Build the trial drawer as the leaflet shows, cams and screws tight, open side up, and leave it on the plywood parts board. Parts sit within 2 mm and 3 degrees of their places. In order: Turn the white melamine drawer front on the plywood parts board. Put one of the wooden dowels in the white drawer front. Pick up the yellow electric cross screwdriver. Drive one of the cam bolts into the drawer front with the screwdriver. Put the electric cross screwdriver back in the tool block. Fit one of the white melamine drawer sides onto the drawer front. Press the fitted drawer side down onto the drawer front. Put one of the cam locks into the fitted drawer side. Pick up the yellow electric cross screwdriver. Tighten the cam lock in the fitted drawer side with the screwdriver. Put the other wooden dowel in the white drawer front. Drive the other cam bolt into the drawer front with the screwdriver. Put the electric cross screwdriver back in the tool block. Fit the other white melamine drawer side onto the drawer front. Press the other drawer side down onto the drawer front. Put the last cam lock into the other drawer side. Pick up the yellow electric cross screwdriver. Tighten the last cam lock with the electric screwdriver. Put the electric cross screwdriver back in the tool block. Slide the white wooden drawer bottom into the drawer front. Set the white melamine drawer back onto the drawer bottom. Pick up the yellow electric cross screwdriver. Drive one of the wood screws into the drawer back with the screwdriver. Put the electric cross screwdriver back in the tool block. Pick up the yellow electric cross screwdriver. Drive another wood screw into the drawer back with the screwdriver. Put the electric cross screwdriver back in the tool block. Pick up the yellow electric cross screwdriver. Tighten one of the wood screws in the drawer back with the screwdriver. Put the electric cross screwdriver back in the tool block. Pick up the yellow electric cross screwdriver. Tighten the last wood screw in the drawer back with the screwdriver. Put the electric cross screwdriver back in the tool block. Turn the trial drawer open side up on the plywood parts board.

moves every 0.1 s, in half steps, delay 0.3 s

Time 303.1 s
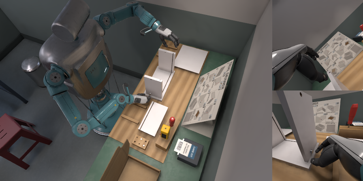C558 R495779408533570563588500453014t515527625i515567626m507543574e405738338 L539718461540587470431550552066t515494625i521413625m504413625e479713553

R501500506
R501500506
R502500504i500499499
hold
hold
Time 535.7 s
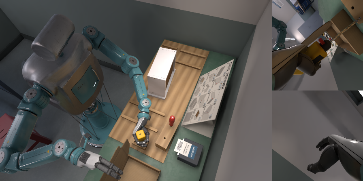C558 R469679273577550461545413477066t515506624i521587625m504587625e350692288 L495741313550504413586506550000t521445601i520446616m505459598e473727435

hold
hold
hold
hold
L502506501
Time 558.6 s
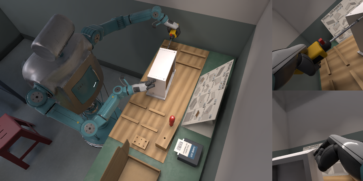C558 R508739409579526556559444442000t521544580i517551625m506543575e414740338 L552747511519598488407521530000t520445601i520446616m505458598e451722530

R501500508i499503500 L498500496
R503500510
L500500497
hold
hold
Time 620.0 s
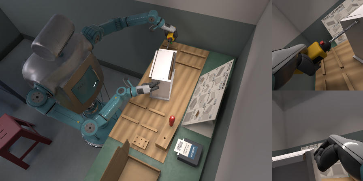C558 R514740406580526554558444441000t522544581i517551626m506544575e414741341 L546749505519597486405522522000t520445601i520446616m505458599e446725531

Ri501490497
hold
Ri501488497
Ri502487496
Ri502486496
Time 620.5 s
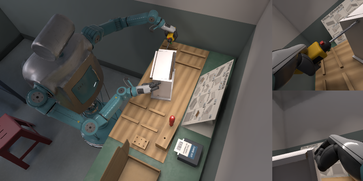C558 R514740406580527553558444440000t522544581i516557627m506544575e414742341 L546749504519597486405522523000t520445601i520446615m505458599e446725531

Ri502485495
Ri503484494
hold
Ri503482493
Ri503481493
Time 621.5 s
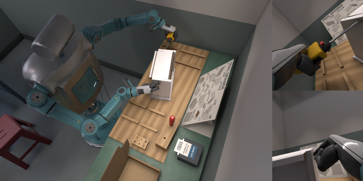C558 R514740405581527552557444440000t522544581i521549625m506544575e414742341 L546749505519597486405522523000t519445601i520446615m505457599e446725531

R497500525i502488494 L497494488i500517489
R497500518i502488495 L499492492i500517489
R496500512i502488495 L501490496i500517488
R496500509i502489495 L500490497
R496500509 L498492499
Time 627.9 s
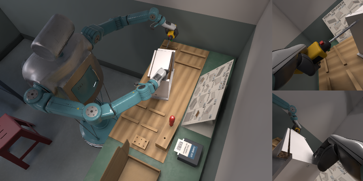C558 R526731414540577550554436555000t522544581i517548625m506544575e432706343 L548749510519598488405521523000t519445599i521448613m505457599e447723531

R449460437491492471500 L496440495
R447468437489490467500 L483440476505502503500
R447472437487488466500 L470458456509506504500
R447472437487488466500 L460472442511506505500
R448472438487488466500 L459480437511506505500
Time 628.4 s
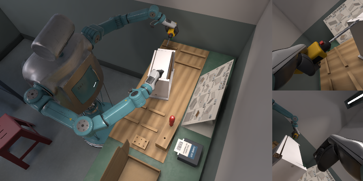C558 R517714400550569552536428560000t522544581i517548625m506544575e424704324 L548742509519597488405521523000t519445599i521448613m505457599e448721532

R449470437489490467500 L463484432508506506500e503480507
R449470437489490467500 L468490431e507478505
R449472437487488466500 L477496437500502503500
R448472438486488468500e454528475 L484500447
R449472437487490466500e456524476 L492508463
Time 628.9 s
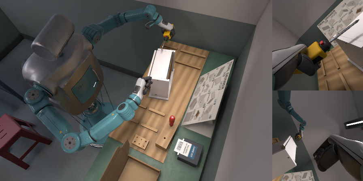C558 R503706383565557550507429570000t522544581i517548624m506544575e411710309 L538735495515599496406515530000t519444599i521448613m505457599e448717534

R449472437487490466500e457518477 L498512479500500500500
R449474437489488467500 L500510490
R451472438489488467500
R454474440488490469500
R461478448490492473500
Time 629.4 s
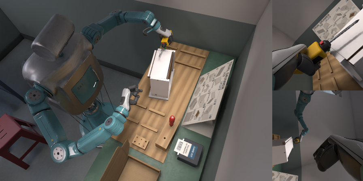C558 R490697367576541551480440578000t522544581i517548624m506544575e398715301 L534736483513599497406513530000t519444599i521448613m505457599e450713534

R478486469494494484500
R493496490
hold
hold
L501502498
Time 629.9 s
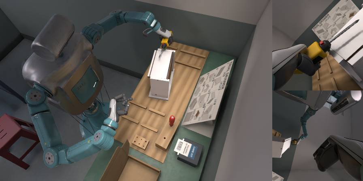C558 R480691353580526554461455580000t522544581i517548624m506544575e390717298 L534737482513599497406514530000t519444599i521448613m505457599e450713534

L502508497
L504510498
L503508500500498500500
L503508500
L503510500
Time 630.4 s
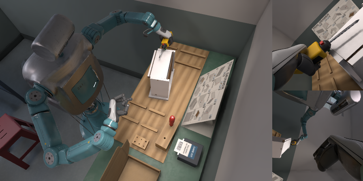C558 R479691353580526554460455580000t522544581i517548624m506544575e390717298 L535738482513599497406514530000t519444599i521448613m505457599e450713534

L503508500
L501504498
hold
hold
L497492500
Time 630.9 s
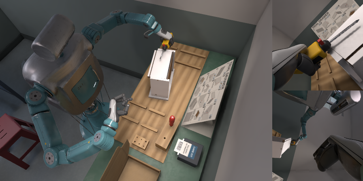C558 R480691353580526554460455580000t522544581i517548624m506544575e390717298 L536740482513599497405513530000t519444599i521448613m505457599e450714534

L492478497498502499500
L485450480491506489500
L477430457482510480500
L478432435475514473500
L482442418472516467500
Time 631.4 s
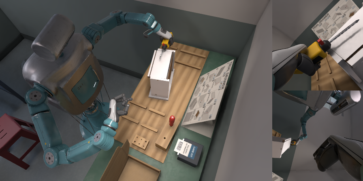C558 R480691353580526554460455580000t522544581i517548624m506544575e390717298 L535737481514599495406515530000t519444599i521448613m505457599e450714534

L486452409476512465500
L488456403483506466500
L493464404494500467500
L497470407505492469500
L501474410511486471500e570526432
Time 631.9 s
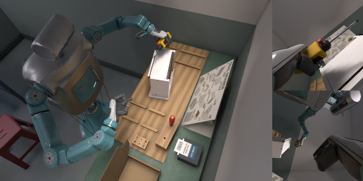C558 R480691353580526554460455580000t522544581i517548624m506544575e390717298 L531722460539588473418547534000t519444599i521448613m505457599e449723531

L501472405512484469500e575568389
L498470396513484468500e570572364
L499468388514484466500e562554355
L499466388516484464500e548536360
L496468389516490464500e535520375
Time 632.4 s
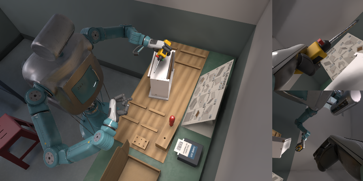C558 R480691353580526554460455580000t522544581i517548624m506544575e390717298 L532714435565575483432566531000t519444599i521448613m505457599e464729516

L492470391517502466500e523506403
L485472394519518470500e518494437
L483480397523528472500e516488460
L487494397527530473500e513486468
L493512397531528473500e510486468
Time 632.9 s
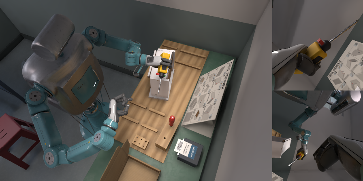C558 R480691353580526554460455580000t522544581i517548624m506544575e390717298 L532705406586552498453580538000t519444599i521448613m505457599e476737481

L498528400535524476500e510486465
L501540402539520476500e509486460
L505544403541518477500e508482454
L505544403539518476500e508480451
L505544403539518476500
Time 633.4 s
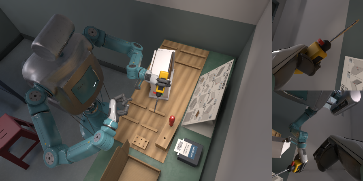C558 R479691353580526554460455580000t522544581i517548624m506544575e390717298 L529706378594531489484572568000t519444599i521448613m505457599e479734470

L505544403541518477500
L505542403541518477500
L505544403541518477500e500460434
L506546406540518479500e496454430
L508548420534516483500e486466434
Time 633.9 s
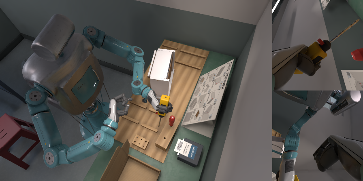C558 R480691353580526554460455580000t522544581i517548624m506544575e390717298 L531717351598514483510542590000t520444599i521448613m505457599e481728455

L507556446525512489500e480492449
L505552472513506495500e482508470
L504534491
hold
L500500503500500503500
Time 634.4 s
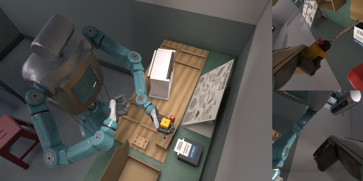C558 R479691353580526554460455580000t522544581i517548624m506544575e390717298 L531729329596502473527510596000t520444599i521448613m505457599e478721437

hold
L502500501500500503500
hold
hold
L499502502502502501500
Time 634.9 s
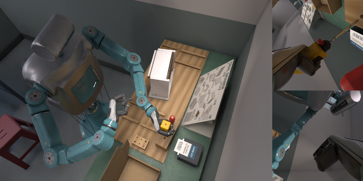C558 R480691353580526554460455580000t522544581i517548624m506544575e390717298 L532732329596502472527509596000t520444599i521448613m505457599e476722436

L497508500
L498514499
L500516500
L500516500
L500518500
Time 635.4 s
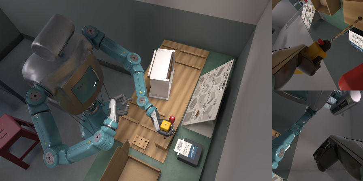C558 R480691353580526554460455580000t522544581i517548624m506544575e390717298 L532733329596503472528509596000t520444599i521448613m505457599e477722436

L500518500
L500516500
L499516502
L499516502
L498510499
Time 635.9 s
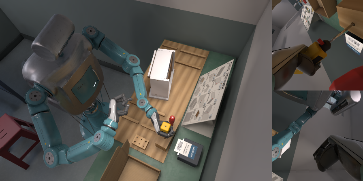C558 R480691353580526554460455580000t522544581i517548624m506544575e390717298 L532738329596503471528509596000t520444599i521448613m505457599e475725435

hold
hold
hold
L500514500
L500528500
L500534500
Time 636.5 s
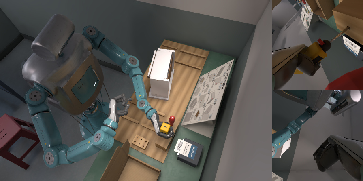C558 R480691353580526554460455580000t522544581i517548624m506544575e390717298 L532741329596503472528509596000t520444599i521448613m505457599e473727435

L500528500
L500522500
L500514500
L500506500
L500502500
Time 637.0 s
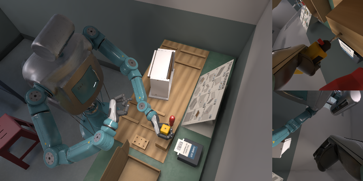C558 R480691353580526554460455580000t522544581i517548624m506544575e390717298 L532747329596503472528509596000t520444599i521448613m505457599e471730433

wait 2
Lt503481485i500513491m500508492
Lt500493495i500505497m500504496
Lt500501500i500500501m500499500
Lt500501501i500499500m500499500
Lt499501501i500499500m500498500
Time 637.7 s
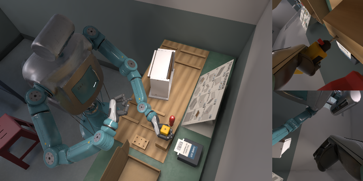C558 R480691353580526554460455580000t522544581i517548624m506544575e390717298 L532749329596503472528509596000t520444599i521448613m505457599e470731432

Lt499500502i500499500m500498501
Lt498512512i500489505m500487510
Lt496535522i500473510m499465522
Lt495548521i500466509m499471521
Lt497541513i500476505m499474513
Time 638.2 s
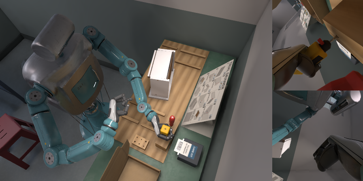C558 R480691353580526554460455580000t522544581i517548624m506544575e390717298 L532749329596503472528509596000t520447600i521445614m505456599e470731432

L500502500500500500500t499519503i500491501m500485505
Lt500503500m500490503
Lt500498500m500494502
Lm500497501
hold
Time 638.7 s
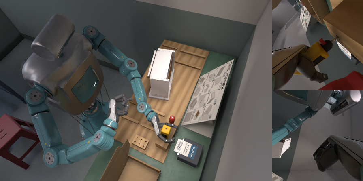C558 R479691353580526554460455580000t522544581i517548624m506544575e390717298 L532749329596503471528509596065t515495624i521411625m504420623e470731432

hold
Lt500501500
Ri500501500
Rt499501508i499509503m500500504
Rt497492529i499528505m499505522
Rt495468543i500544503m498528544
Rt495449535i504542500m498551545
Rt497453517i505533495m499553529
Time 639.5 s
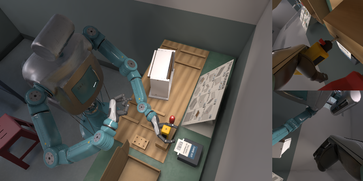C558 R479691353580526554460455580000t521544582i517549625m506544575e390717298 L532749329596503471528509596066t515494624i521412625m504413625e470731432

Rt498469501m500539509
Rt499487497m500520500
hold
hold
Rt500506501i500491501m500494500 L456498513e511514533
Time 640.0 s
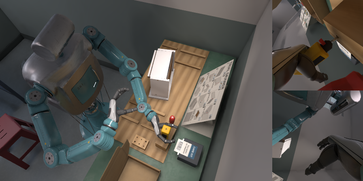C558 R479691353580526554460455580092t516493625i520602625m504598626e390717298 L532749329596503471528509596066t515494624i521412625m504413625e470731432

Rt500512501i500485501m500488500 L410496527e514530559
Rt500515501i500486501m500488500 L388500536e509536560
Rt500508500i500494500m500489500 L392494534498498503500e497532545
Rt500505500i500497500m500495500 L410484522488496513500e488528523
Rt500502500m500499500 L433470511479492527500
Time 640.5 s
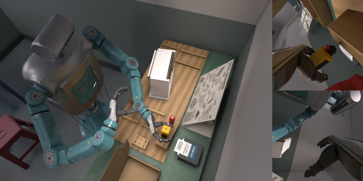C558 R480691353580526554460455580091t515494624i521597625m504601625e390717298 L522748332596503471528509595066t515494624i521412625m504413625e471734439

Rt500509500i500495500m500499500 L458464507472490536500
Rt500501500i500499500m500498500 L480464510469490540500
Ri500501500 L505464531468490538500
L523462553468490538500
L536462570469490540500e514506552
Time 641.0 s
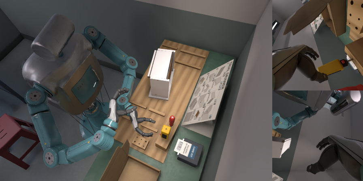C558 R479691353580526554460455580071t515505624i521589625m504592625e390717298 L501744337595517474521526594066t515494624i521412625m504413625e469741444

L540464575470490538500e517502556
L543464575470490538500e513502558
L543464577469488540500e509502556
L543464577469488540500e509500556
L543466577469490540500
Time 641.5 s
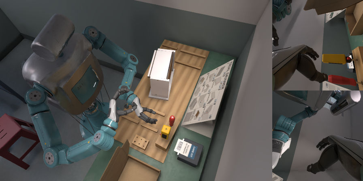C558 R479691353580526554460455580070t515504624i521589625m504589625e390717298 L507735351586543474497555583066t515494624i521412625m504413625e470743455

L543464577470490538500
L539468572472490536500
Re493480490 L525480545482494522500
Re485458480 L508492516
Re483450478
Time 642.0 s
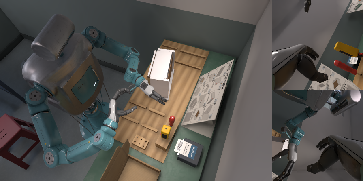C558 R479691353580526554460455580070t515504624i521589625m504589625e390717298 L517726372569564466467570563066t515494624i521412625m504413625e472743470

Re486450482
Re486450485 L501500498500500500500
Re489450487
Re490452490 L500500500
Re495452494
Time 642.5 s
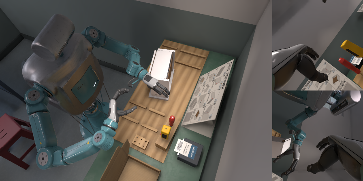C558 R479691353580526554460455580070t515504624i521589625m504589625e387708294 L520724377564567462459571557066t515494624i521412625m504413625e472743474

Re493452495
Re497452498
Re497450500
Re500452503
R509522504494514498500 L513490524491496513500
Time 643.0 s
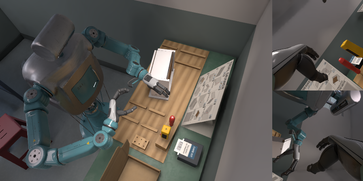C558 R479691353580526554460455580070t515504624i521589625m504589625e385695291 L520724377564567462458571557066t515494624i521412625m504413625e473743474

R520556510486532495500e486504495 L532478555479492529500
R527576514483542493500 L543468575472490536500
R526580516481544492500 L543466580469490540500e507480556
R527582514481544492500 L540472585469490540500
R530582514481544492500 L537478590469490540500
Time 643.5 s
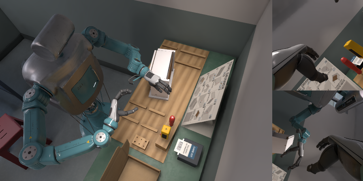C558 R482696353586527544469459586070t515504624i521589625m504589625e382687291 L523721382558570459450571550066t515494624i521412625m504413625e473742477

R530582517479544492500 L533488598469490540500
R530582517479544492500 L530496605469490540500
R530580514481546492500 L528502609469490540500
R531580512483546490500 L528504609469490540500
R532580510481546489500 L528502609469490540500
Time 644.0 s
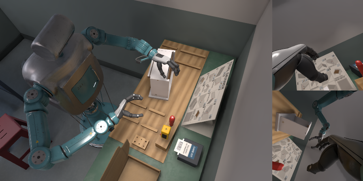C558 R490718356597524502503477597071t515504624i521590625m504589625e384704292 L532715405536573442422558525066t515494624i521412625m504413625e472738493

R534578507480546490500 L525502609470490538500
R535566488481546492500 L525502609472490539500
R538552463483546490500 L527504607471490541500
R537538445483544490500e520540551 L523506605469490540500
R533526440486538492500 L519508604469490540500
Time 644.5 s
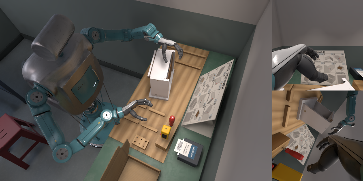C558 R498739357591513460541492591071t515504624i521590625m504589625e391734307 L539715434517564425405530504066t515494624i521412625m504413625e463734512

R523514455489526495500 L506522598469490540500
L490538589471490541500
L476552581471492541500
L468558576470492538500
L466560572472490536500
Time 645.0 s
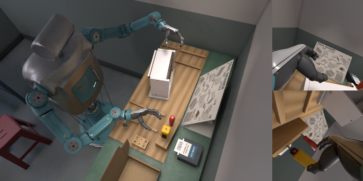C558 R506748344572500431569500572071t515504624i521590625m504589625e395744319 L543717462504543410401493492066t515494624i521412625m504413625e456733519

L468556568474490536500
L479538546481494526500
L492518519
L499504502
hold
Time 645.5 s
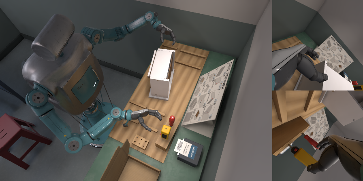C558 R506748344571499430570500571071t515504624i521590625m504589625e396744320 L535730482502518402410457491066t515494624i521412625m504413625e445740521

R500500500
hold
R507500493
R529502469500496500500
R550502450500494500500
R559502441
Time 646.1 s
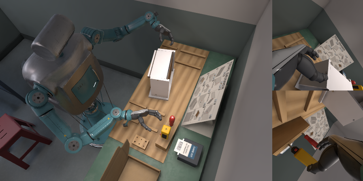C558 R506748344571499430570500571071t515504624i521590625m504589625e396744320 L534732484502514401412452491066t515494624i521412625m504413625e444741521

R557502447500496500500
R552500451
R547500455
R538500463
R527500475
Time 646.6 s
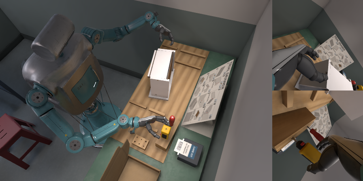C558 R518748332574499432568500574071t515504624i521590625m504589625e400740320 L534732484502515401412453491066t515494624i521412625m504413625e444741521

R514500488
hold
hold
hold
R500500500t501510500i500489500m500490500
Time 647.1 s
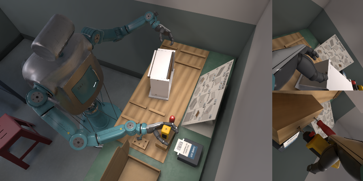C558 R527748324574499433567500574071t515504624i521590625m504589625e406738323 L534732484502515401412453491066t515494624i521412625m504413625e444741521

Rt503525500i501482501m500483501
Rt503533499i502480500m500479498
Rt505541490i501476495m500477492
Rt507543479i500476493m501477490
Rt507540473i498477491m501479489
Rt506535469i498479490m501481487
